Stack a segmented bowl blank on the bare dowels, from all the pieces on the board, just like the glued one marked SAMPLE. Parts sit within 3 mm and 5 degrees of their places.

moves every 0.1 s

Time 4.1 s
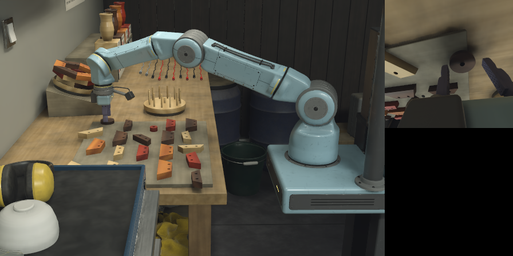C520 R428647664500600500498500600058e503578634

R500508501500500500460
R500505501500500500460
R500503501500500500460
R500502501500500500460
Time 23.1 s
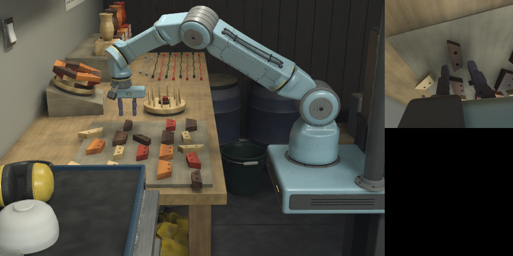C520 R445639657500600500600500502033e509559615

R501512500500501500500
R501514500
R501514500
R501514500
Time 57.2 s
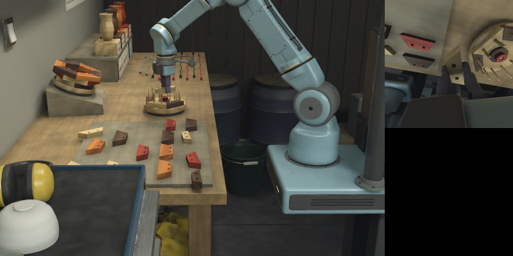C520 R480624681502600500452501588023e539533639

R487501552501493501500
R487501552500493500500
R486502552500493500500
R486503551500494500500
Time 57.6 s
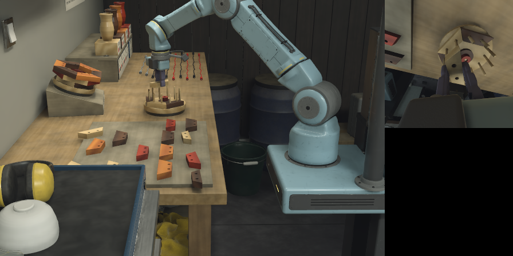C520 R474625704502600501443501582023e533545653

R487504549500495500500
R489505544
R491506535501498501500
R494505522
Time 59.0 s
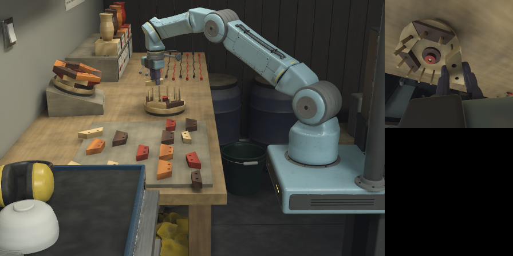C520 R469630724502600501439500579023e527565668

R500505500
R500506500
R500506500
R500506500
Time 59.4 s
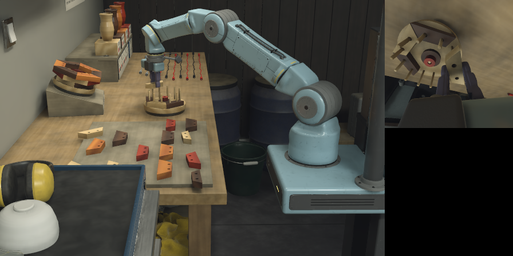C520 R469632723502600502439500579023e527566668

R500506500
R500505500
R500506500
R500506500
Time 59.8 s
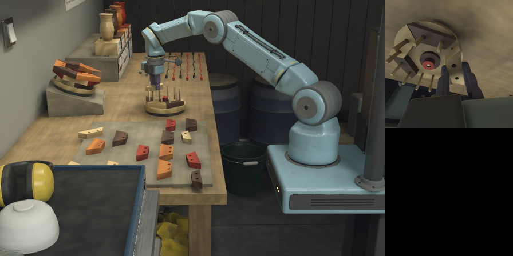C520 R469635723502600502439500579023e526567668

R500505500
R500505500
R500506500
R500506500
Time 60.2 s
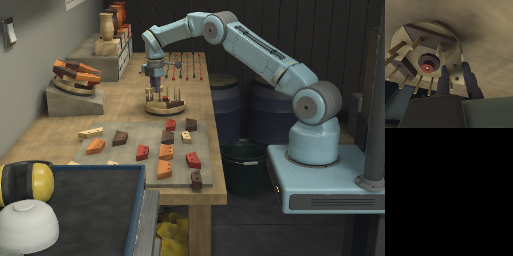C520 R469637723502600502439500579023e526567668

R500506500
R500506500
R500506500
R500506501
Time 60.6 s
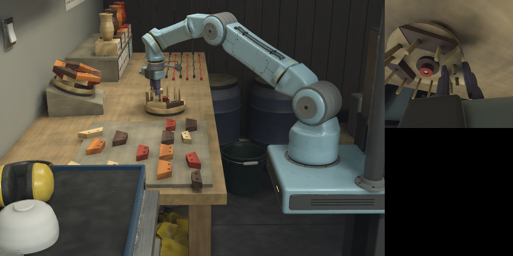C520 R469640723502600502439500579023e526568668

R500506501
R500505500
R500506500
R499506500
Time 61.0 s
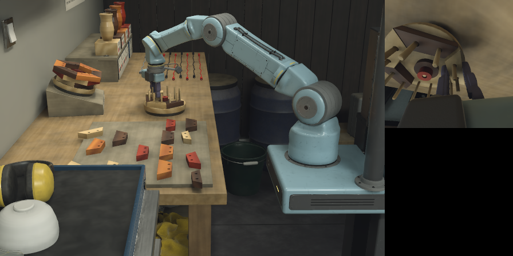C520 R469642724502600502439500579023e525569669

R499505500
R500504501
hold
hold
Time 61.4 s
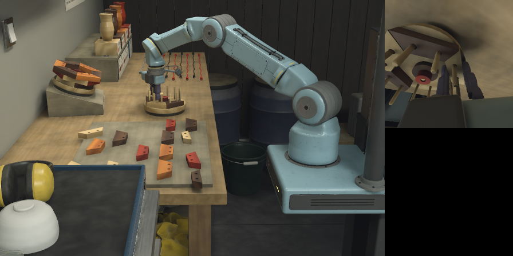C520 R469644724502600502439500579023e525570669

R499500500500500500510
R499500500500500500508
hold
hold
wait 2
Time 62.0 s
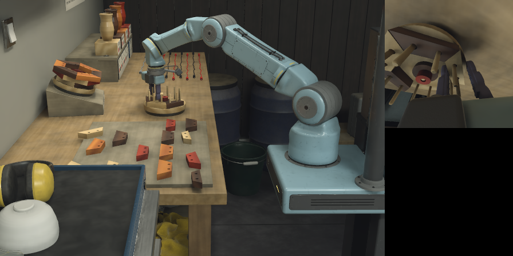C520 R469644723502600501439500579031e525570669

hold
hold
R500492500
R501482499
R501470499
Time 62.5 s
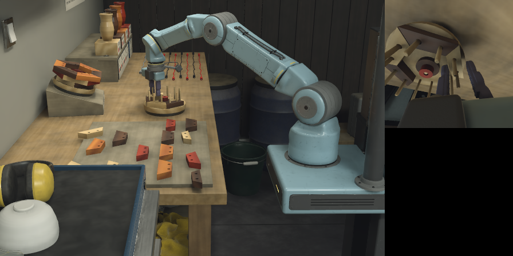C520 R469638723502600502439500579031e526568668

R501466498500500500503
R502472491500502500500
R505480481500505500500
R508486465500514500500
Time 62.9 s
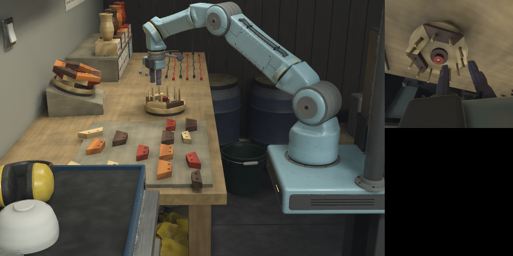C520 R471627717501600502444499583034e528559664

R511491453500524500500
R513494445500532500500
R514496446499536500500
R515497445499539500500
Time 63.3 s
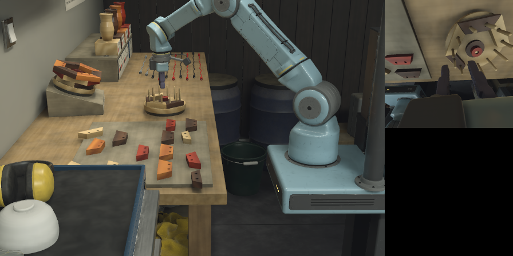C520 R477625694501600500490500600034e533542648

R514498445500539500500
R514500444500539500500e506477455
R514500444500538499500
R513501445500538499500
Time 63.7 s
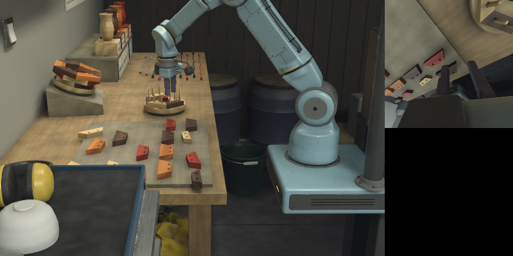C520 R483625670501600500547500588034e537532629

R513502446500538500500
R513504446500538500500
R514506444500539500500
R513510445500538499500
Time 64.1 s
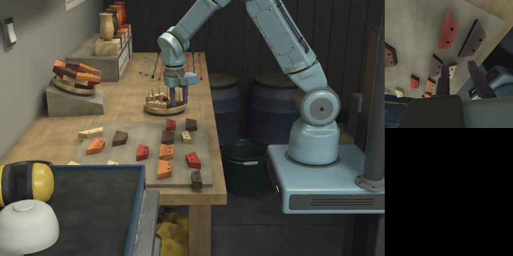C520 R489627646500600500588500547034e542526612

R513513449500535499500
R511519456500526500500
R509522467500515500500
R505520481500508499500
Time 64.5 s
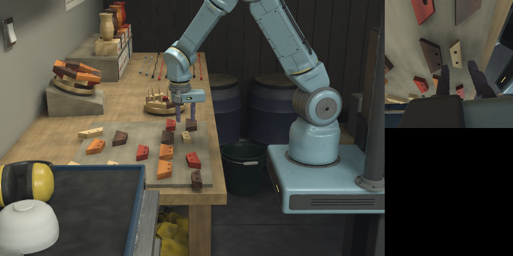C520 R493634630500600500599500517034e543525600

R502515492
R501508498
hold
R500500500
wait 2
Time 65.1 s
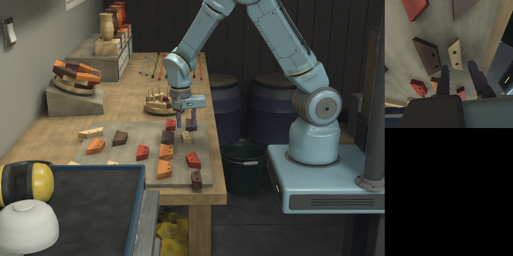C520 R494638628500600500599500514034e541527599

R500504500
R501508500
R501512500
R501513501
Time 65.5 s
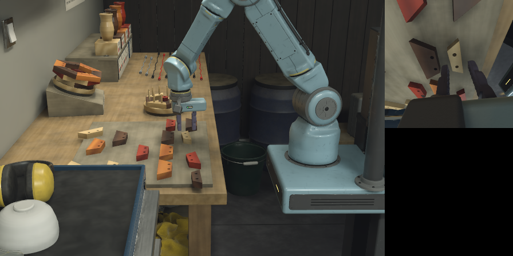C520 R494641627500600500599500514034e539528600

R500514501
R500513500
R501511500
R502508500500500501466
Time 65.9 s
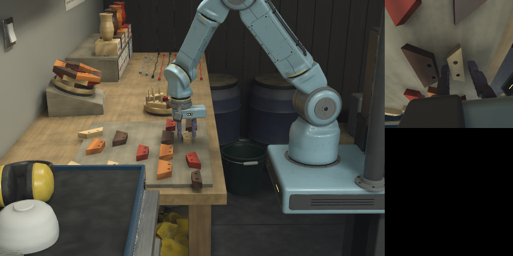C520 R494647628500600500599500514034e535531601

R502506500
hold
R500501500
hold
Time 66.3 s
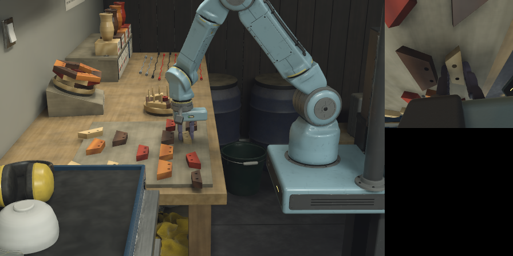C520 R495649628500600500599500514024e535531601

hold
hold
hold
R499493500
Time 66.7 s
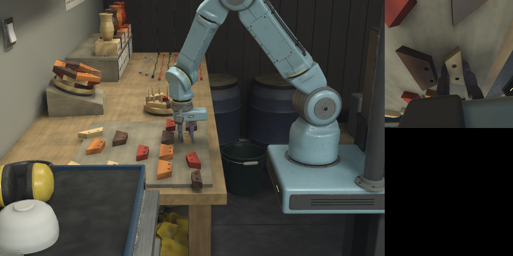C520 R495648628500600500599500514023e535531601

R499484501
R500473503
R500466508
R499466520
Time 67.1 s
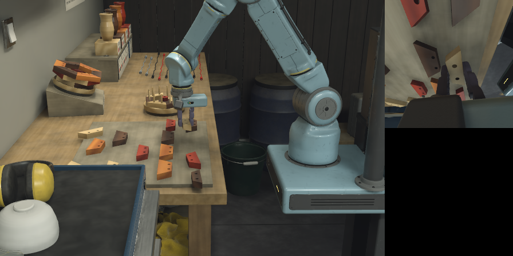C520 R495636630499600500599501514024e542526601

R497470533
R496478543
R496484548
R496489553
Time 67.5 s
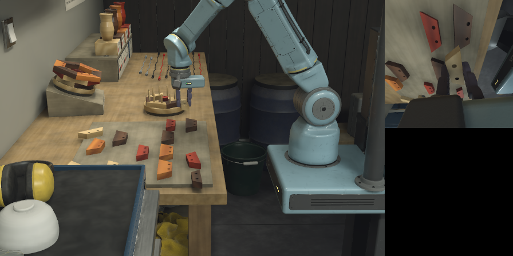C520 R493626650500600500599500514023e544525608

R496493553499501501500
R496496553
R496498553
R495500554
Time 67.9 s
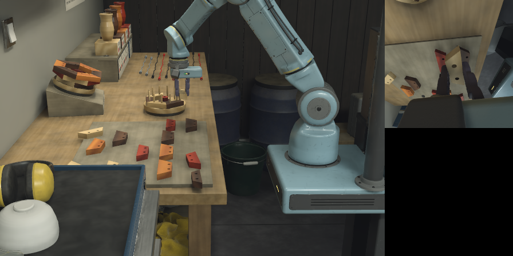C520 R491625673499600499599501514023e538529620

R495501554
R496501553
R496501552500501501500
R496503553
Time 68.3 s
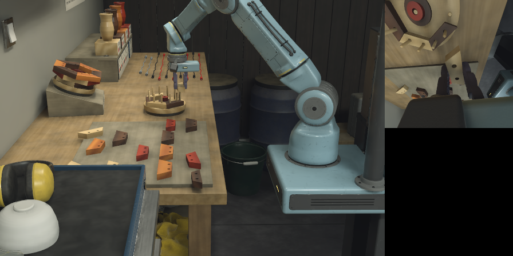C520 R489625696499600499599501513023e532537635

R497504551
R497505544
R497505535
R498507523
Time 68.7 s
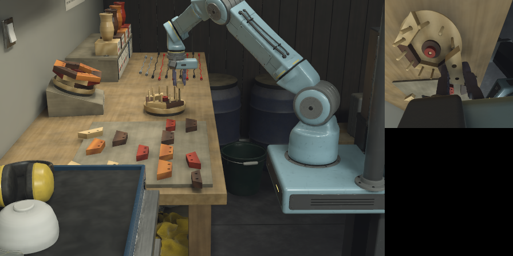C520 R488628714499600499599501513023e529547648

R499506512
R500504505
R500501502
hold
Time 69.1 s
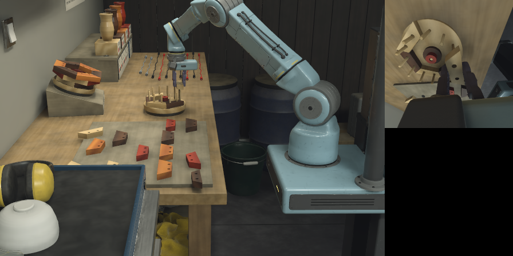C520 R488629716499600499599502513023e528549651

hold
hold
R501502500
R501504501501499499500
R501505501
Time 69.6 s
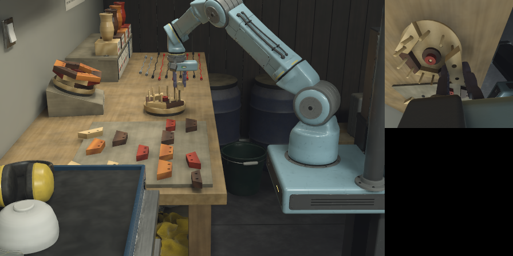C520 R488630717499600500599501514023e528549651

R500505500
R500506500
R500506500
R500506500
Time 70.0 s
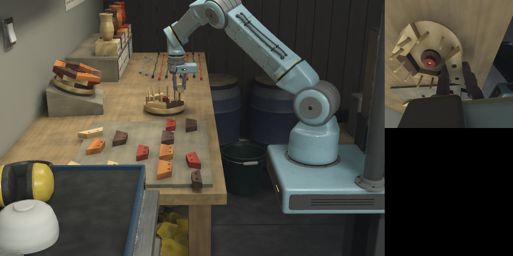C520 R488633717499600500599501514023e527550651

R500506500
R500506500
R501505500
R501505500
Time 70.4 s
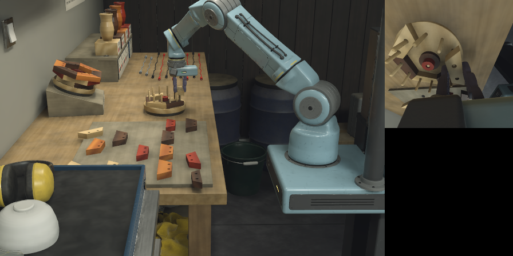C520 R488635717500600500599500514023e526551652

R500506500
R499506500
R500506500
R500505500
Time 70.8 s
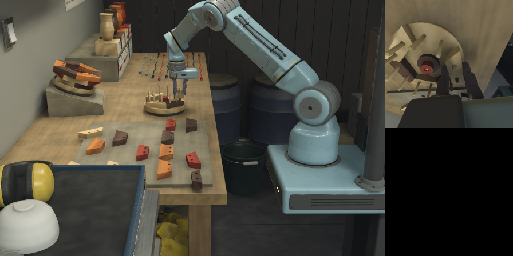C520 R488637717500600500599500514023e526552652

R500505500
R500506500
R500506500
R500506500
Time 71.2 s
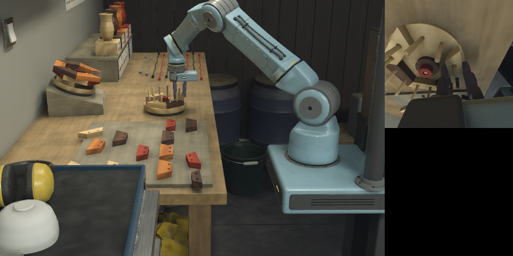C520 R488640717499600500599501514023e525553653

R500505500
R500505500
R500506500
R500506500
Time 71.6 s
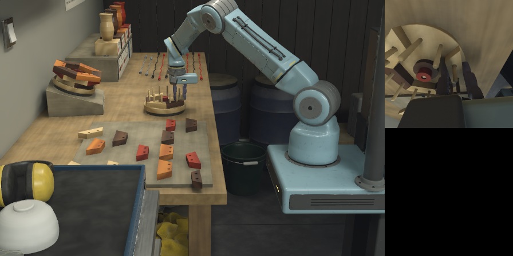C520 R488643717500600500599500514023e525554653

R500505500
R500503500
hold
hold
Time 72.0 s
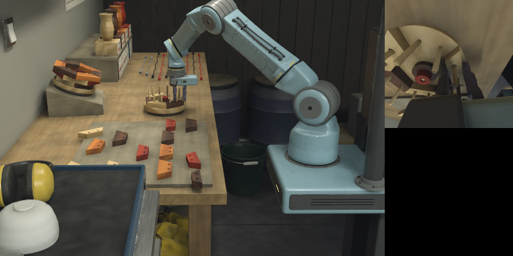C520 R488644717499600500599501514023e524555654

R500500500500500500510
R500500500500500500508
hold
hold
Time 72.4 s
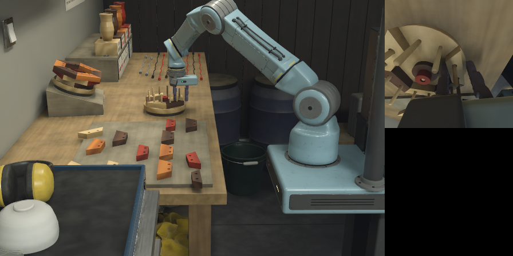C520 R488644717499600500599501514031e524555654

hold
hold
R499492500
R498483500
R498473500e502492493
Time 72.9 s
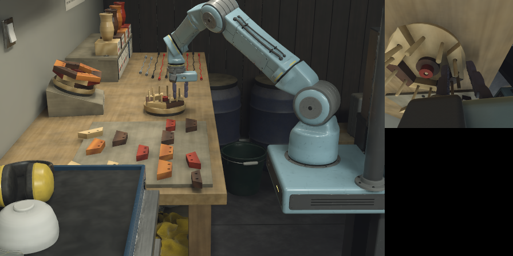C520 R488639717499600500599501514031e525554653

R499468499500500500503
R501472491
R502479482
R502487467
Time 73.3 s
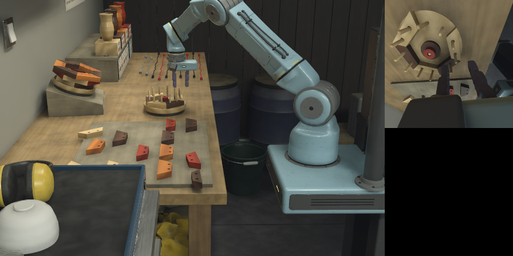C520 R488628711499600500599501513034e527547647

R504492454
R505494447500501499500
R504495445
R504497446
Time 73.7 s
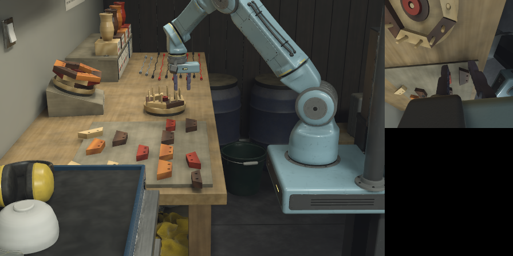C520 R490625688500600500599500513034e532536632

R505498446
R505498446500501500500
R504499446
R504499446
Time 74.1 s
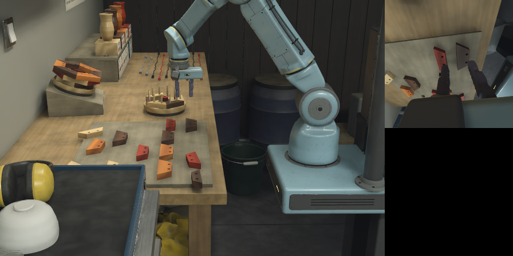C520 R492625664499600500599501512034e539528618

R505499446
R505499447500501499500
R504500446
R504500445
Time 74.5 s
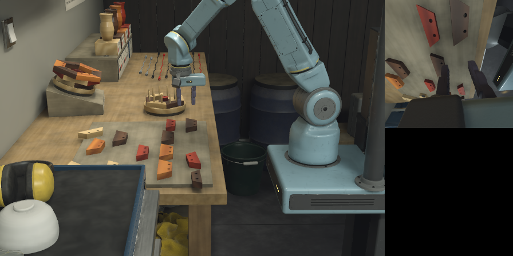C520 R494625641500600501599500511034e546523606

R505500446
R505500445499501500500
R504501446
R505501446
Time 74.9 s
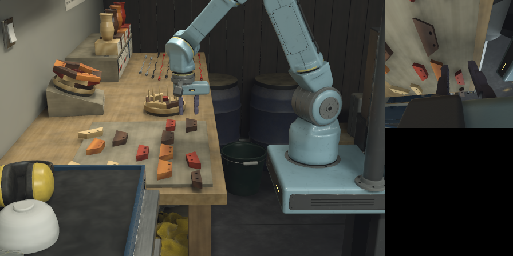C520 R496625616500600500600500510034e554520596

R505501447500500500500
R504502447
R504503446500501500500
R504504446
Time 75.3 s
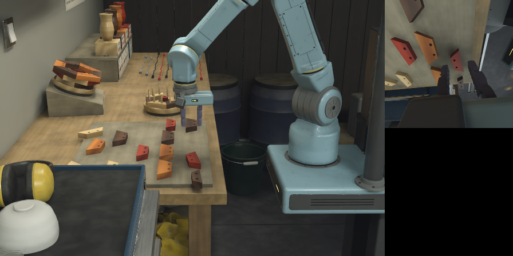C520 R498626593500600500600500508034e558520588

R505504446e506504474
R504506448e504505474
R504508447500501500500
R504510448
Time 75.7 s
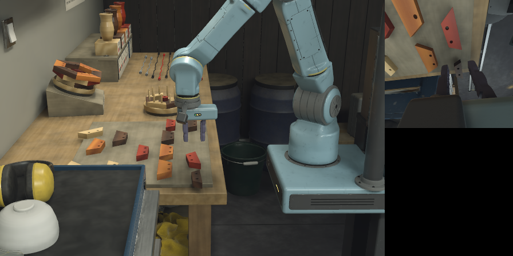C520 R500628572500600500600500508034e561522577

R505513450
R504517459
R502518470
R501517482
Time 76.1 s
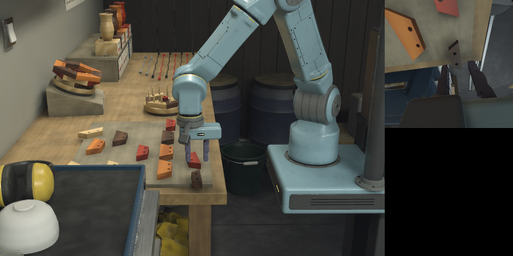C520 R502636553500600501600500507034e560527566

R501512492
R500506499
R500502500
hold
hold
